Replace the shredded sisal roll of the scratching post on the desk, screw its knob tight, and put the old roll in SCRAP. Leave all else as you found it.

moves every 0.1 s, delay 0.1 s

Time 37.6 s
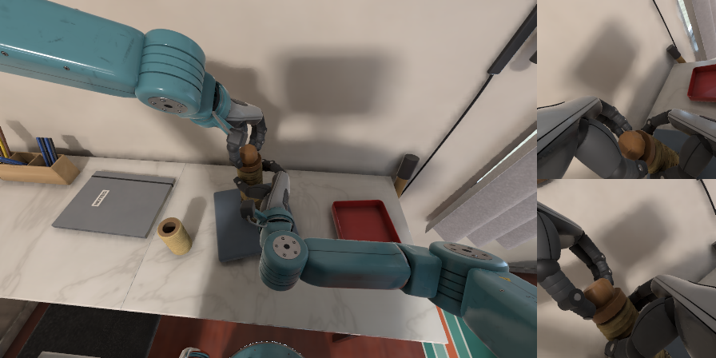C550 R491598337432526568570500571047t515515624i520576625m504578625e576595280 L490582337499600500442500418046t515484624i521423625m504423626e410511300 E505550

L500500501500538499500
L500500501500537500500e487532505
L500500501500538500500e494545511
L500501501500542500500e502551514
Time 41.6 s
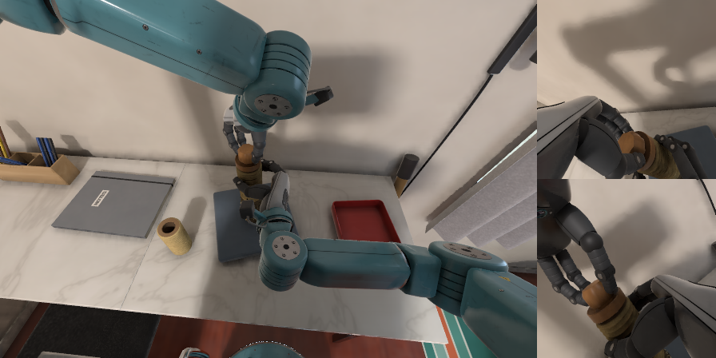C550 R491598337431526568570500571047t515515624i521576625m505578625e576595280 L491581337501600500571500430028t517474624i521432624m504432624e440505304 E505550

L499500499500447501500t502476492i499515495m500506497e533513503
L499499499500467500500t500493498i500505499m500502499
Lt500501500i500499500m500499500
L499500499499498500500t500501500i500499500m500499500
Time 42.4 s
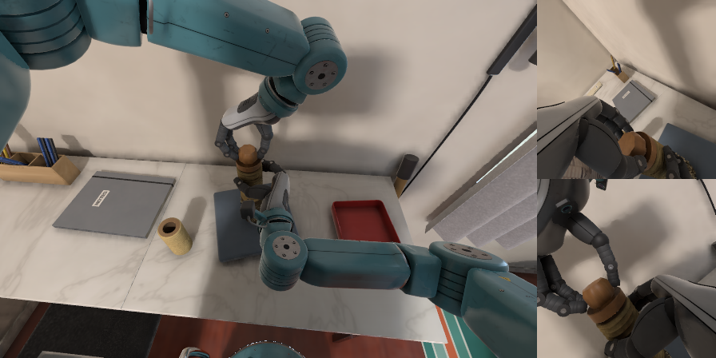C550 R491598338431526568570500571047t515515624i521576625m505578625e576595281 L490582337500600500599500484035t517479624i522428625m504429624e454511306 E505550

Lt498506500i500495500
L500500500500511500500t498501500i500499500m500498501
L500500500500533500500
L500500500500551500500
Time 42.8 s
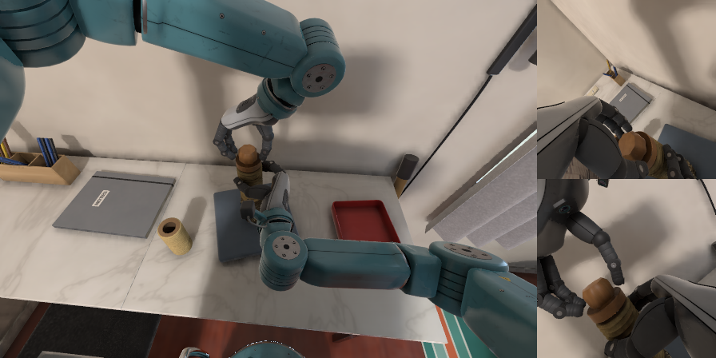C550 R491598338431526568570500571047t515515624i521576625m505578625e576595280 L490582337500600500596500472047t515485624i522422625m504423625e453510306 E505550

L500500500500558500500e462484494
L500500500500559499500
L500499499500559499500
L500499499500559500500e445501492
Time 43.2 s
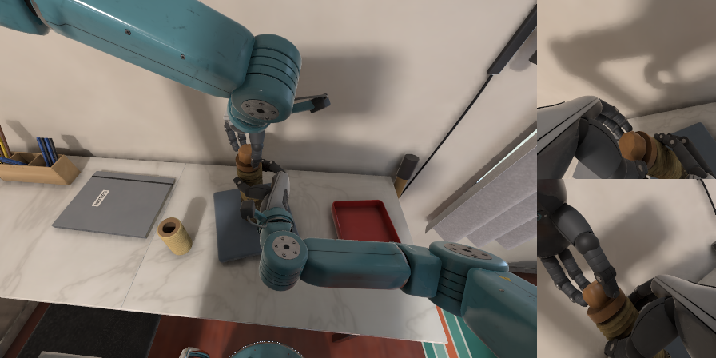C550 R491598337431526568570500571047t515515624i521576625m505578625e576595281 L490582337500600500542500409046t515484624i522423625m504423625e437504304 E505550

L500500500500558500500
L500500500499555500500
L499501500499550500500e459512490
L500500501500546499500e472506490
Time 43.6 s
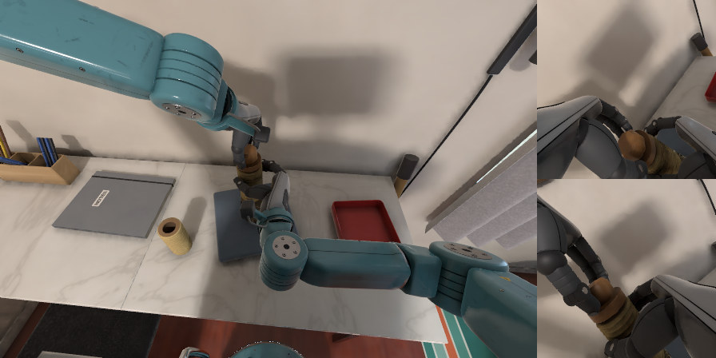C550 R491598337431526568570500571047t515515624i521576625m505578625e576594281 L490582337499600500461499408046t515484624i522423625m504423625e416508301 E505550

L500499501500541499500
L500499502499537499500
L500500502499536499500e484534506
Rt504540487m499482494e501500500 L501500501500537500500e487551511
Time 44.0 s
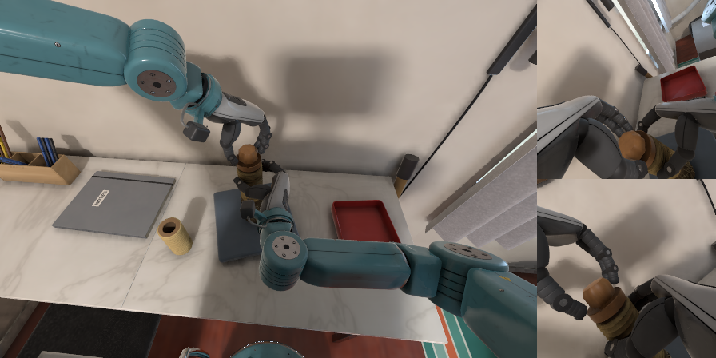C550 R491598338431526568570500571047t515515624i521576625m505578625e576595281 L491581337500600500416500446046t515484624i522423625m504423625e406512299 E505550

L499501500500540500500e495558514
L499501500500543500500e509554516
L499501501500549500500
L501500500500555500500t500499500i500501500m500501500
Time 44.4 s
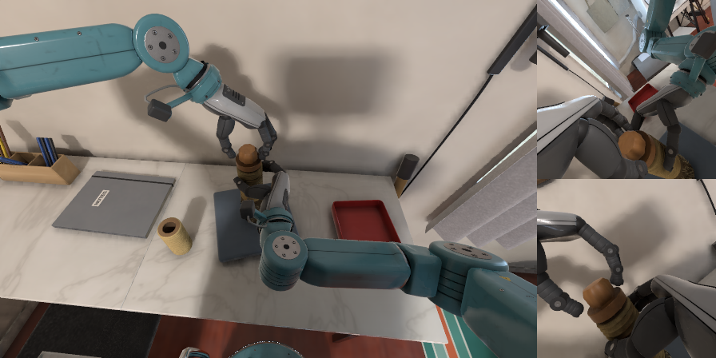C550 R491598338432526568570499571047t515515624i521576625m503578625e576594281 L490582337500600500400500503046t515484624i522423625m504423625e404534304 E505550

L502500500500558500500t500496500i499503500m500502500
L501500500500559500500t500499500i499500500m500501500
L501500499500543501500t500495500i500505500m500506500
L501499499501520501500t500490500i500510500m500511500
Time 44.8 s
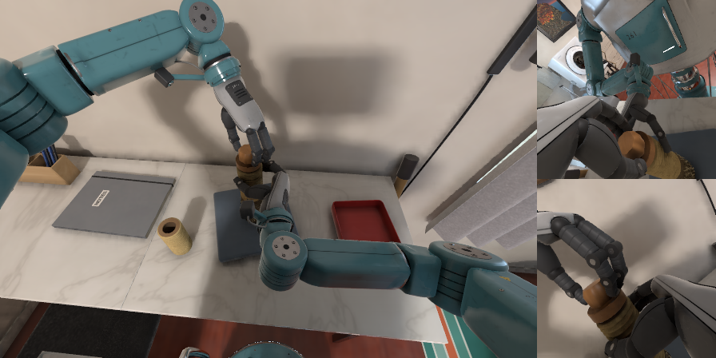C550 R491598337432526568570499571047t515515624i521576625m503578625e576594281 L490582337501600499434502575042t515482624i521424625m504425625e422541312 E505550

L500500500t500489500i500512500m500512500
Lt500497501i500505500m500505500
L500500501500483501500t501491498i500506498m500503498
L500501501500459501500t502476492i499515495m501507496e461497490
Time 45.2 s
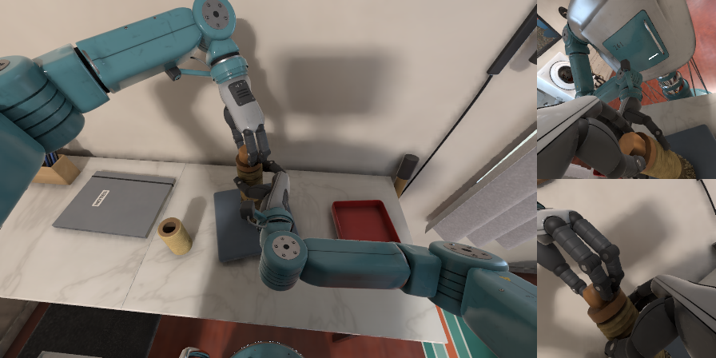C550 R491598338432526568570499571047t515515624i521576625m503578625e576594281 L490582337500600500439500580031t515478625i521431626m504432626e427541313 E505550

L499500501501445501500t504464486i499522492m501512495
L500500501501441500500t504464485i499524491m501513495
L500500501500444499500i499525491m500514495e460484481
L500499501500449499500
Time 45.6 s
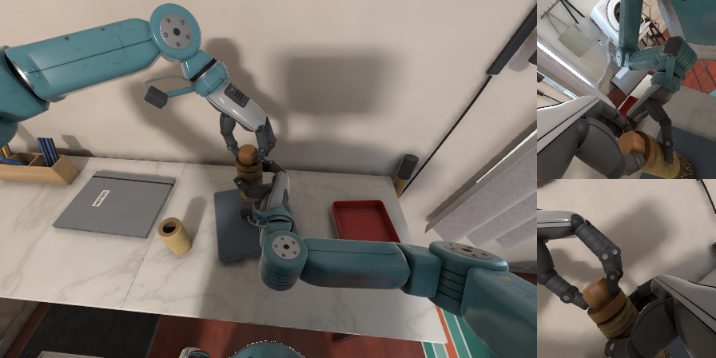C550 R491598338432526568570499571047t515515624i521576625m503578625e576594281 L490582337499600500401499515027t516474624i522432625m505432625e410539307 E505550

L500499501500453499500t503467486i497523491e483474487
L500499501501455499500t503469487i497522492m501513495
L499499501501456499500t502471489i498520493m501512496
L499500501500456500500t501474491i499519494m501511496e508478500
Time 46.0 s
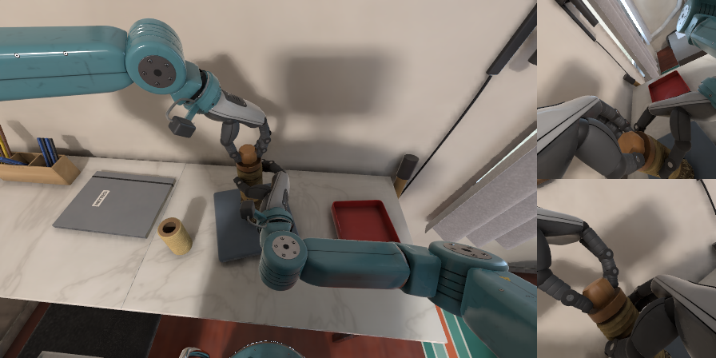C550 R491598338431526568570499571047t515515624i521576625m503578625e576594281 L491582337500600500414500449027t516474624i521432625m504432625e401529302 E505550

L499500501500453500500
L499500501500450500500
L499500501500446501500t501474491e537486514
L499500501500443501500
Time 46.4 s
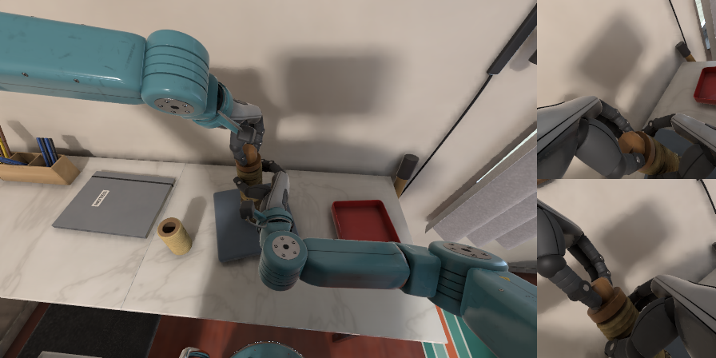C550 R491598338432526568570499571047t515515624i521576625m503578625e576595281 L491582337501600499466499406028t516475624i522432625m504432625e408522304 E505550

L498500500501441501500e554487513
L498500500501440501500
L498500500500440501500t501472490e554493506
L499500499500441501500e551491501
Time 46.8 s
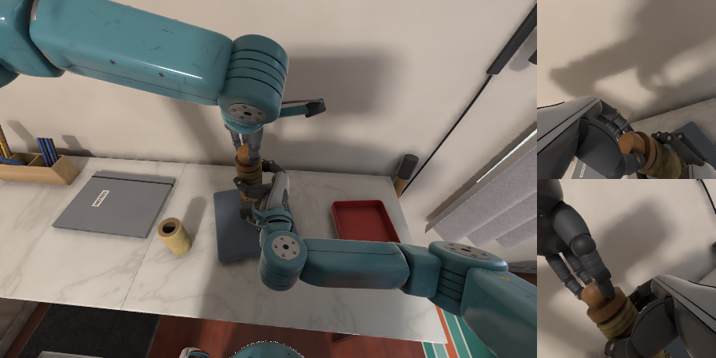C550 R491598338431526568570499571047t515515624i521576625m503578625e576594281 L491582337501600500550499413028t517475624i521432625m504432625e429518309 E505550

L499499499500441501500e549488496
Rt503539488 L499497499500444501500e545486492
L500497499500463501500
L500497499500485500500
